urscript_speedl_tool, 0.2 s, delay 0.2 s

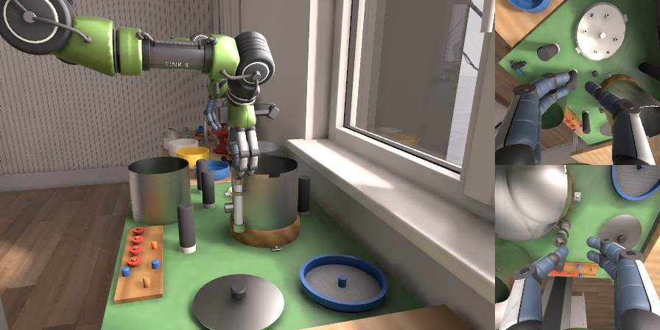R -16 235 754, 1 100 -1, 38 -2 -93, 27, tips 0 -22 145, 12 22 147, -12 21 146. L -78 213 1100, -1 100 -1, 91 1 -42, 23, tips 0 20 145, 12 -20 146, -12 -20 146. Base. Camera 452, 0 29 96, 100 1 0

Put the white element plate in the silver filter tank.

speedl(in_tool([0.020, 0.115, -0.047, 0.02, -0.02, 0.90]), a=5) # right
rq_move(197) # right
set_thumb([0.000, 0.000, 0.000]) # right
set_index([0.000, 0.000, 0.000]) # right
set_middle([0.000, 0.000, 0.000]) # right
speedl(in_tool([0.075, 0.130, 0.077, -0.01, -0.01, -0.81]), a=5) # left
rq_move(202) # left
set_thumb([0.000, 0.000, 0.000]) # left
set_index([0.000, 0.000, 0.000]) # left
set_middle([0.000, 0.000, 0.000]) # left
set_base([0.000, 0.000, 0.00])
